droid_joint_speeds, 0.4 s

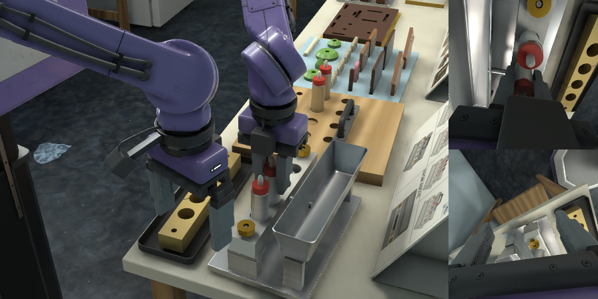R joints 132 11 40 92 119 69 128, 517 -75 195, 0 0 -100, -99 16 0, 94. L joints 124 19 37 96 110 62 128, 518 132 124, 0 0 -100, -99 -11 0, 27. Torso joints 817. Base. Camera 901 -550 724, -47 68 -57, 83 55 -3

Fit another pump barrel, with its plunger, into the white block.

[0.00, 0.00, 0.00, 0.00, 0.00, 0.00, 0.00, 0.00, -0.01, 0.00, 0.00, -0.01, 0.00, -0.01, 0.00, 0.81, 0.000, 0.000, 0.000, 0.000]
